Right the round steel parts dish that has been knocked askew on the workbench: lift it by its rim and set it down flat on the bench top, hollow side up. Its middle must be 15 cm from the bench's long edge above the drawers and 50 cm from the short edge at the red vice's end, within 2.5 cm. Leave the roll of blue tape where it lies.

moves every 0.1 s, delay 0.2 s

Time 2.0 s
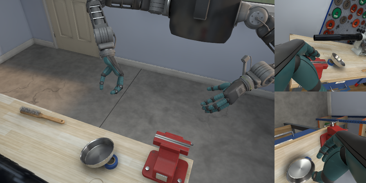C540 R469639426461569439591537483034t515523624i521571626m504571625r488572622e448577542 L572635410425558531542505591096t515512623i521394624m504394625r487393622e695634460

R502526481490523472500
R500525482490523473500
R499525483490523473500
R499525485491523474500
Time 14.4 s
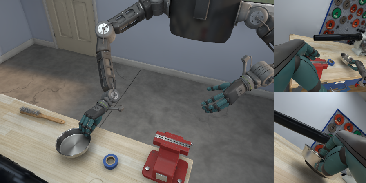C540 R444686405463564433471424443000t517543623i522558625m504552624r488556621e458619522 L572635410425558531542505591096t515512623i521394624m504394625r487393622e695634460

R499508500t498527486i495484492m500493496r500494498
R500505500
R499503500
R500501500i498482492m501493496r501494498
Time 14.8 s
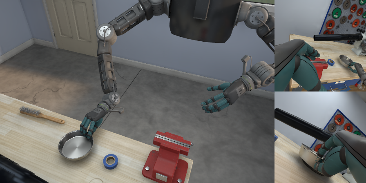C540 R444690406462564433472423443000t517542623i523557625m504552624r487557622e460622522 L572635410425558531542505591096t515512623i521394624m504394625r487393622e695634460

hold
hold
R500501500500500500500t498519492i498487495m501495498r501496498
Rt499506498i499496499m500498499r500499499
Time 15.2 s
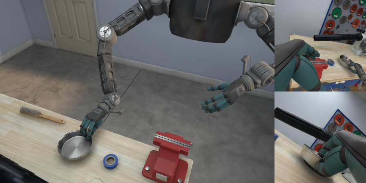C540 R444691406462564433472423443000t516543623i522558625m504552624r488556622e460622522 L572635410425558531542505591096t515512623i521394624m504394625r487393622e695634460

Rt500499500i500501500m500501500r500501500
R500500501t500496500i501503500m499503500r500503500
Rt500493500i501504499m500506499r500505500
Rt499487501i500509500m500512500r500509499
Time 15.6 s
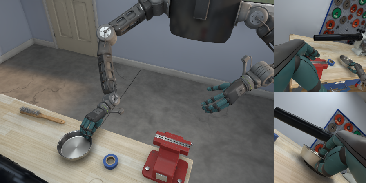C540 R443691406462564433472423443000t517542623i521560625m503554625r488558622e460622522 L572635410425558531542505591096t515512623i521394624m504394625r487393622e695634460

Rt499488501i500510500m501510500
Rt499493501i499505501r500504500
R500499500t499492500i499504500m500507500r500506500
R502496503t500493500r500506501
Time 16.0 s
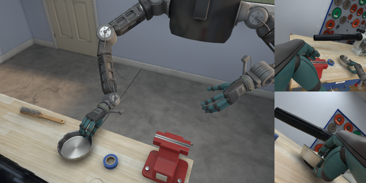C540 R444691406462564433472423443023t516530624i522569625m504565625r488566621e460622522 L572635410425558531542505591096t515512623i521394624m504394625r487393622e695634460

R503492506t500492501i500503500m500507501r500507500
R506485511t500483500i500514500m500516500r500516500
R509478515t500474500i500525500m500526500r500521501
R511470520m500522500r500522500e484478524
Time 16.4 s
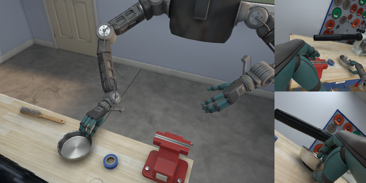C540 R445689408462564433472423443036t515522624i521572625m504572625r488573622e459621523 L572635410425558531542505591096t515512623i521394624m504394625r487393622e695634460

R512464522
R511459521
R511458520500500499500
R510458518
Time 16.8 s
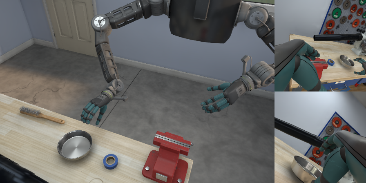C540 R449675417462564433472423443084t515498624i521596625m504596625r487596622e453614533 L572635410425558531542505591096t515512623i521394624m504394625r487393622e695634460

R509461515e494482522
R507466511e495482518
R505474508
R503482505
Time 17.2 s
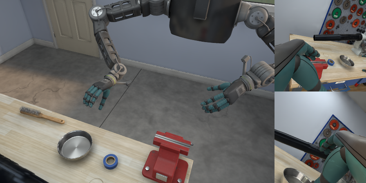C540 R454658424462564433471423443085t515497624i521597625m504597625r487597622e449605545 L572635410425558531542505591096t515512623i521394624m504394625r487393622e695634460

R501489503
R501494501
hold
hold
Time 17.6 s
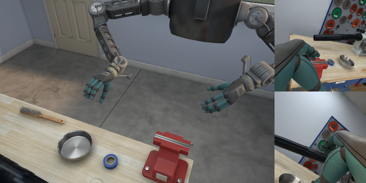C540 R455651426463564433471423443085t515497624i521597625m504597625r487597622e448602549 L572635410425558531542505591096t515512623i521394624m504394625r487393622e695634460

hold
hold
hold
hold
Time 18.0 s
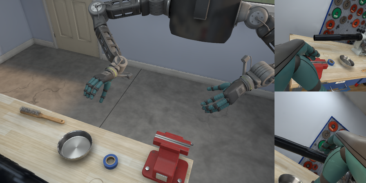C540 R455651426463564433471423443085t515497624i521597625m504597625r487597622e448601549 L572635410425558531542505591096t515512623i521394624m504394625r487393622e695634460

hold
hold
hold
